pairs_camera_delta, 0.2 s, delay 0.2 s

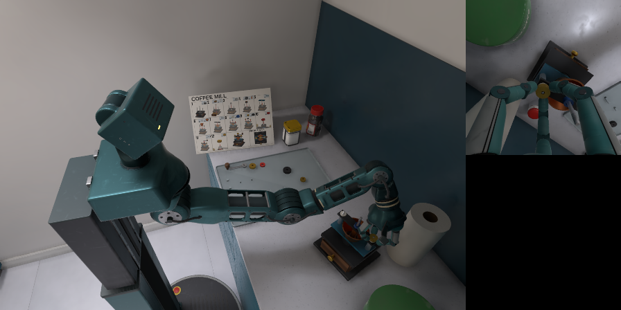R 448 259 881, 4 73 69, -55 -56 62, 24, tips 0 -21 152, 17 10 152, -17 10 152. Base. Camera 991, -4 -73 -68

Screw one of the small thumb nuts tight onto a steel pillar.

position x=-1 y=+1 z=+0 rotation rx=-1.5 ry=-25.1 rz=-23.4 grip=+5 thumb thumb_x=+0 thumb_y=-2 thumb_z=+0 index index_x=+2 index_y=+1 index_z=-1 middle middle_x=-3 middle_y=+2 middle_z=+0 | base forward=+0 left=+0 turn_left=+0.0
